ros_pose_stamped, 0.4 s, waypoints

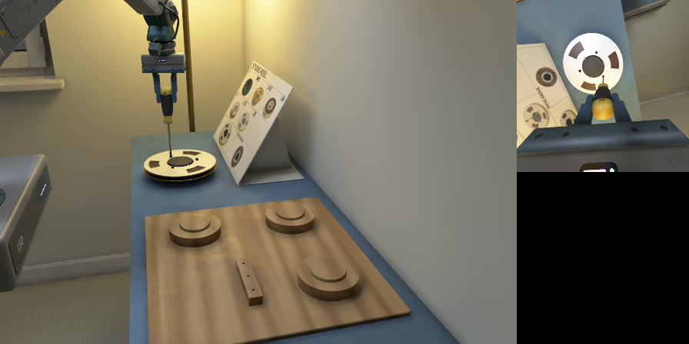R 438 516 1017, 0 0 -100, -98 20 0, 31. Base. Camera 378 -727 1320, 23 89 -40, 97 -25 0
pose: {position: {x: 0.4376, y: 0.5164, z: 1.0167}, orientation: {x: -0.633, y: 0.774, z: 0.002, w: 0.001}}
gripper: {position: 0.0312}
base: {forward: 0.0000, left: 0.0000, turn_left: 0.000}

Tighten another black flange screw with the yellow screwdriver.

pose: {position: {x: 0.4374, y: 0.5174, z: 1.0219}, orientation: {x: -0.743, y: 0.669, z: 0.001, w: 0.001}}
gripper: {position: 0.0216}
